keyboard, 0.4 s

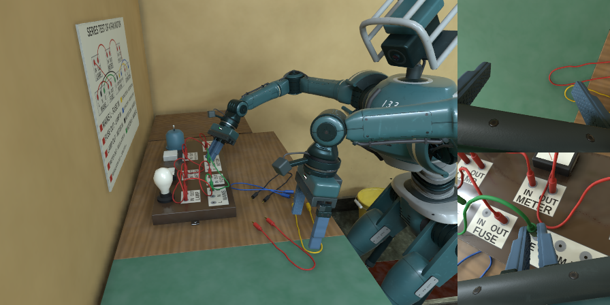R -92 511 1200, -51 73 -45, -66 -1 75, 11. L 136 421 615, -18 98 -1, -10 0 99, 110. Base. Camera 595, -2 38 92, 100 5 0

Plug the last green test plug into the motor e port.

R> f6 s1 x11
